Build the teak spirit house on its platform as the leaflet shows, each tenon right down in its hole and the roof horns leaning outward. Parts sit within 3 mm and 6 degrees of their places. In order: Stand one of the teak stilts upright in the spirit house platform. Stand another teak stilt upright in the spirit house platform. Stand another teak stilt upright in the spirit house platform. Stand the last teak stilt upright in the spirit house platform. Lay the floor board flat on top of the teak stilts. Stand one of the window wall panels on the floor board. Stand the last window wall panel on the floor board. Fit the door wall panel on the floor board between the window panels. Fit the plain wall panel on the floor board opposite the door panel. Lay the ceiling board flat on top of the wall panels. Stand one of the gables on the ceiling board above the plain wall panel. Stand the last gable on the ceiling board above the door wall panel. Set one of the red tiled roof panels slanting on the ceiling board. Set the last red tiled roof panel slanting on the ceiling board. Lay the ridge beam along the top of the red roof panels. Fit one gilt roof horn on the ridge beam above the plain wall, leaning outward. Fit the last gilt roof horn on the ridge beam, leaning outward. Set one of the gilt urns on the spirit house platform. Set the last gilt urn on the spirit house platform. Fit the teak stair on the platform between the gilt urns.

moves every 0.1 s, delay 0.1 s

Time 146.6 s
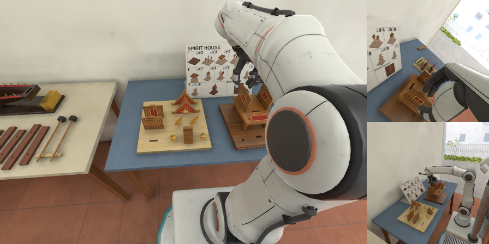C551 R563599385501600500596499529036t521538676i533595678m509595678r486557594l470555584e538530266 E496551

R435505498500477501500
R435506498500475501500
R433506497500473502500
R434506497500473502500
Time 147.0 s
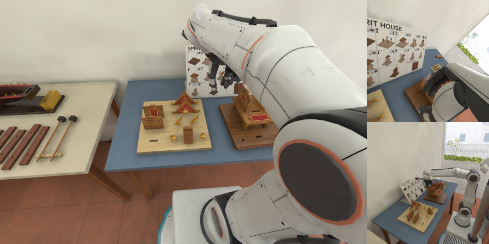C551 R535601384502600500580498560036t521538676i533595678m509595678r486557594l470555584e539530260 E496551

R434506498500472502500
R434507498500472503500
R433506497500472503500
R435506497500473503500
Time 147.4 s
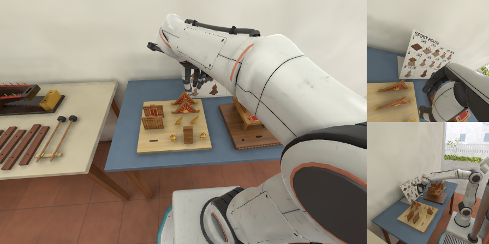C551 R506604384502600500549499587036t521538676i533595678m509595678r486557594l470555584e540530261 E496551

R434508498500474503500
R435509498500476502500
R437513498500477502500
R443520498500480503500
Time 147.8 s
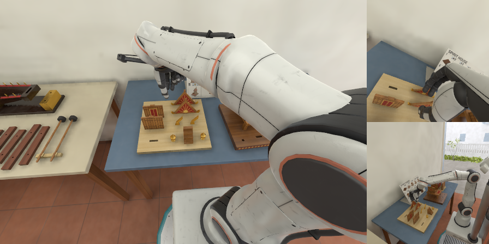C551 R475608383503600500509500600036t521538676i533595678m509595678r486557594l470555584e536530267 E496551

R459525499500485503500
R482528499500491503500
R496523499501495503500
R501510500
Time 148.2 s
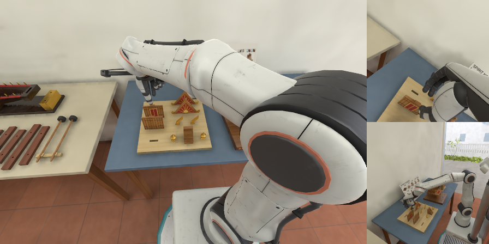C551 R464619383502600500494500600036t521538676i533595678m509595678r486557594l470555584e532530271 E496551

hold
R502500499500500501500
hold
hold
